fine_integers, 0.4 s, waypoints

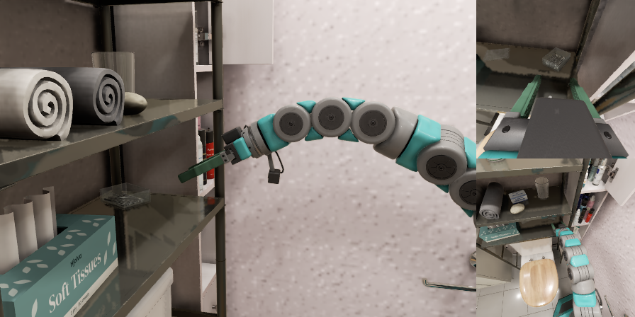R 736 -47 1006, 89 -8 -46, -10 -99 -3, 60. Camera 566 805 1224, 8 -97 -21, -100 -8 -1
73650,-4739,100556,26494,-1611,16218,5978

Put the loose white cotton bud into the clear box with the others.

done
